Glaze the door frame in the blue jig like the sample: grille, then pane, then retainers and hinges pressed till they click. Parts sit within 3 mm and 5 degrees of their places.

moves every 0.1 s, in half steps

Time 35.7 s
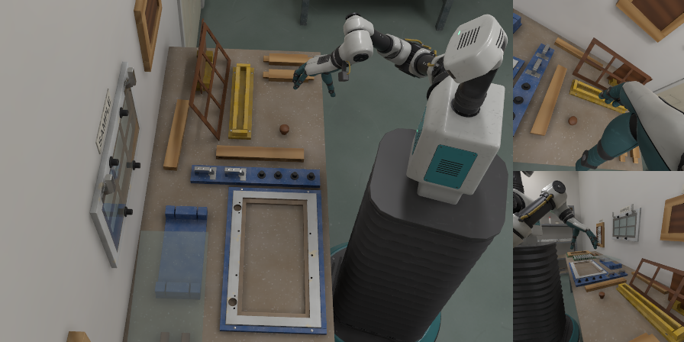C555 R555842567500600500404500529096t515488623i521606624m504606625r487607622l472604602e636836595

R498498496
B502497506
B507490521
R500498500 B513481540
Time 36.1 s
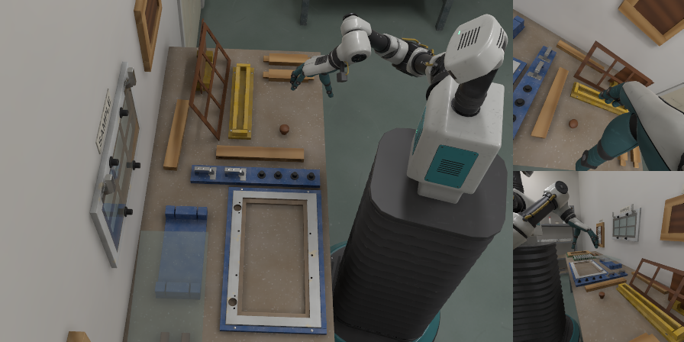C555 R552841566500600500403500526096t515488623i521606624m504606625r487607622l472604602e633836596

R496500506 B518475554
B519473557
B517477550
B511484535
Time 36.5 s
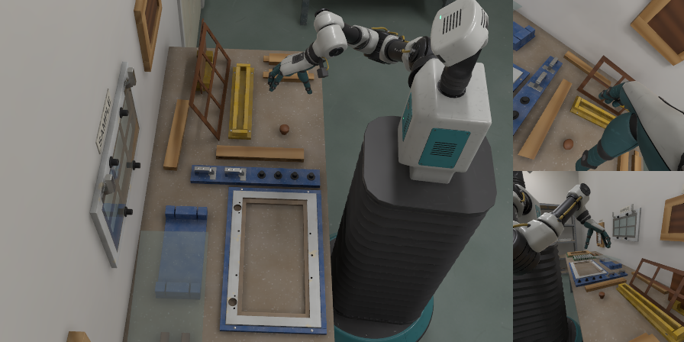C555 R535842568500600499401500511096t515488623i521606624m504606625r487607622l472604602e612835608

hold
hold
hold
hold
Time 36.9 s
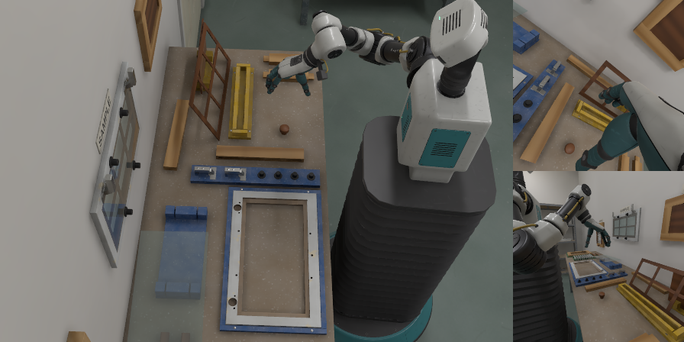C555 R535841564500600500400500510096t515488623i521606624m504606625r487607622l472604602e608836608

hold
hold
hold
hold
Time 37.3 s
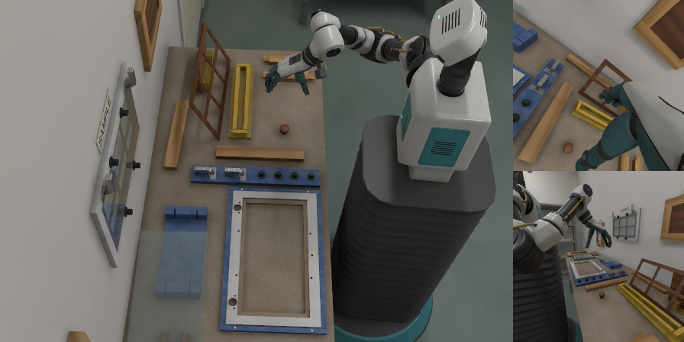C555 R535842566500600500401500510096t515488623i521606624m504606625r487607622l472604602e609835609

hold
hold
hold
hold
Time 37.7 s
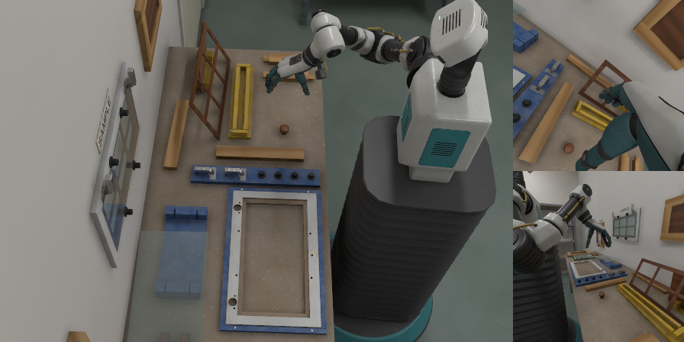C555 R535842566500600500400500510096t515488623i521606624m504606625r487607622l472604602e608836608

E488496
E462488
E433479
E417473
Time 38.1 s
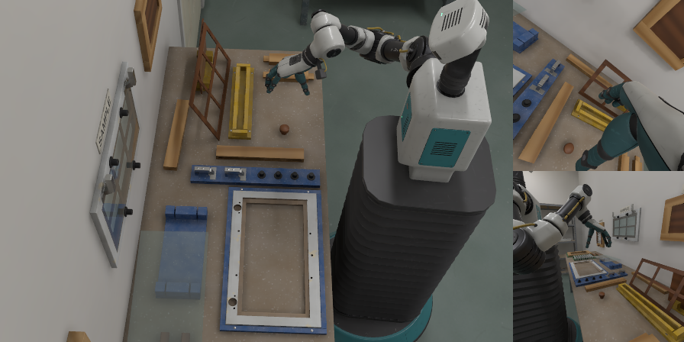C555 R535842566500600500400500510096t515488623i521606624m504606625r487607622l472604602e608835608

E424476
hold
hold
hold
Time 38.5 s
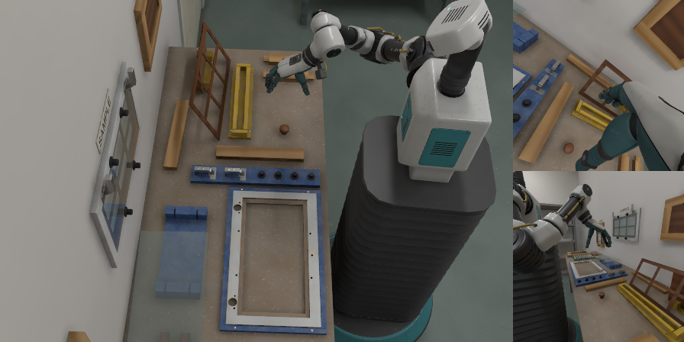C555 R535842566500600500400500510096t515488623i521606624m504606625r487607622l472604602e608835608

hold
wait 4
Rr500497501
Ri501500500m501500500r500476499l501488505
Ri502500500m502500500r501442481l504457504
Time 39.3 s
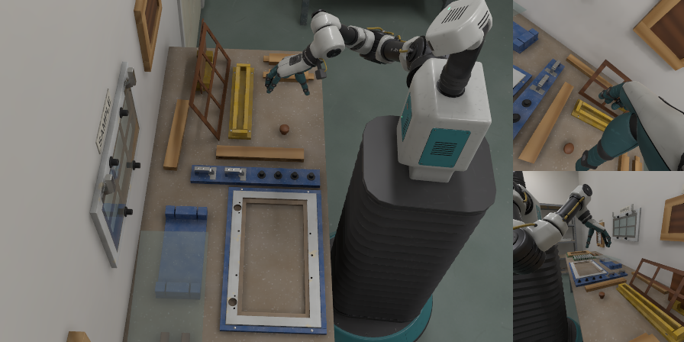C555 R535842566500600500400500510096t515488623i522606624m504606625r487592622l472598605e608835608

Rr502439455l507437481
Ri502500500r503460449l506449455
Rl503476457
hold
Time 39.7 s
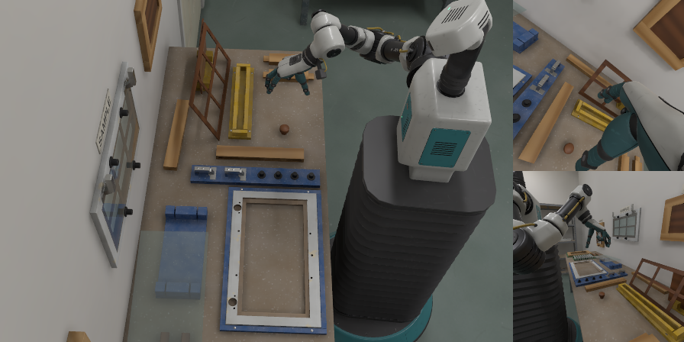C555 R535842566500600500400500510096t515488623i524605624m506606625r490540571l479538565e608835608

Rl500500494
R501500497r500500496l500500496
R499510496e503508505
R499528496r500500498e503524508
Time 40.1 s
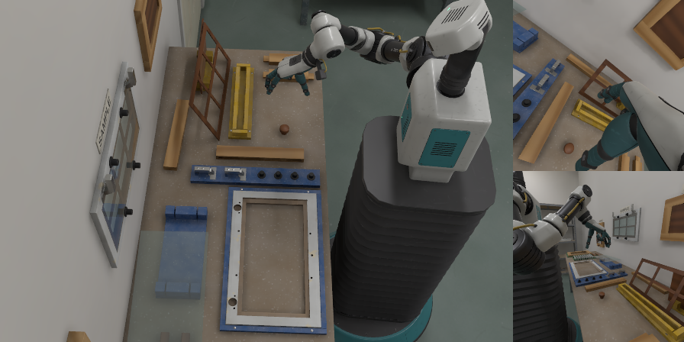C555 R535843566500600500400500510096t515488623i524605624m506606625r490540567l478539560e609836608

R499548496r500500499e503540508
R499558498e507546510
R499556498e505544511
R499552498e503542512
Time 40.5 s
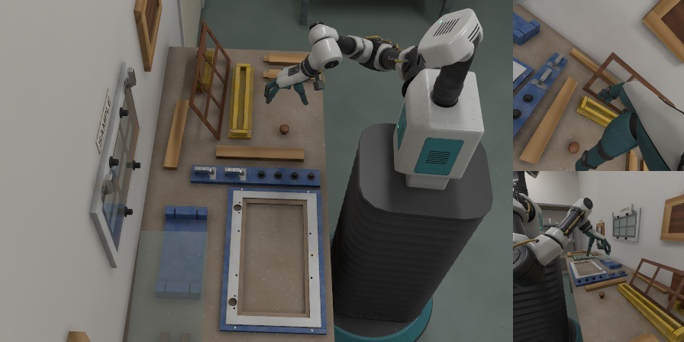C555 R535854566500600500401500510096t515488623i524605624m506606625r490540566l478539560e609845609

R501546497e499540513
R501534497e493534514
R501518497e492520513
R501502497
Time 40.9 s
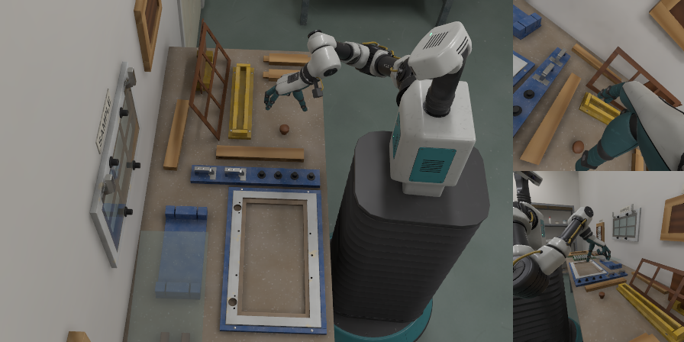C555 R535861566500600500401500510096t515488623i524605624m506606625r490540566l478539560e608853611

hold
hold
hold
hold
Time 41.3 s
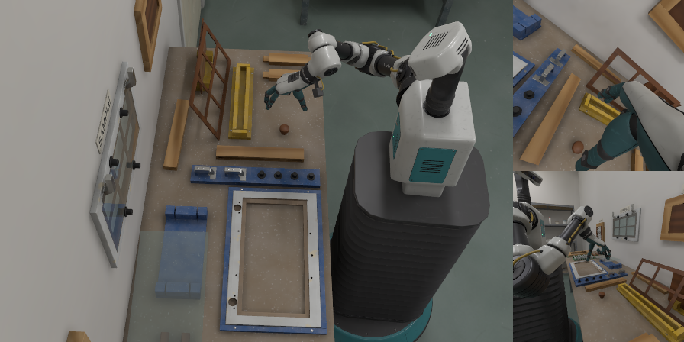C555 R535860566500600500400500510096t515488623i524605624m506606625r490540566l478539560e607852611

hold
R500498493497500499500
R498500487493500500500
R499500477484502501500
R499500470477504501500
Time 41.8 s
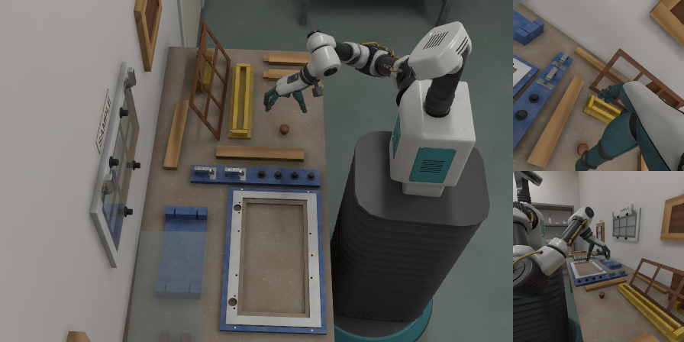C555 R534861563500600493401500511096t515488623i524605624m506606625r490540566l478539560e608853611

R499500460470506501500
R499498452460506501500
R500494442451508499500
R501488437442512496500
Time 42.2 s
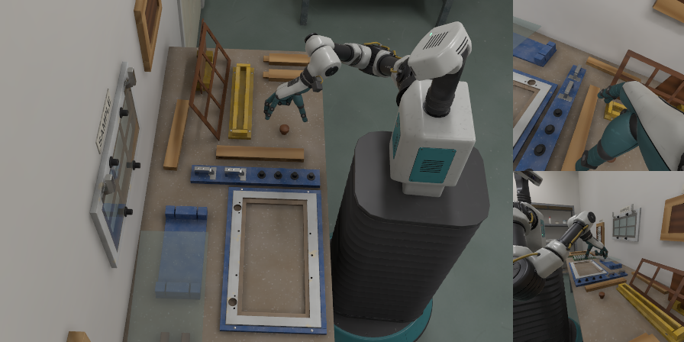C555 R534860553499594467401504515096t515488623i524605624m506606625r490540566l478539560e610853611

R500480432433516494500
R500470432426520490500
R501460437418524486500
R497448442410528481500
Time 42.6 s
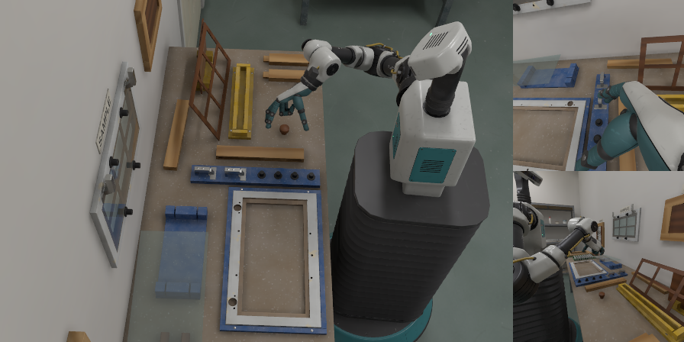C555 R534854540497568427405520522096t515488623i524605624m506606625r490540566l478539560e615854611

R491440455404532476500
R484430470398536470500
R476426490393538464500
R466424511390542459500
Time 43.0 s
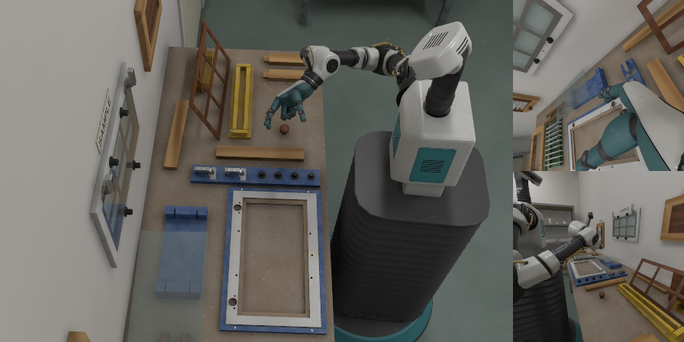C555 R531839535484510402417553519096t515488623i524605624m506606625r490540566l478539560e621854612

R457428536388544455500
R449438561386546454500
R444452584383548452500
R441472605384550451500
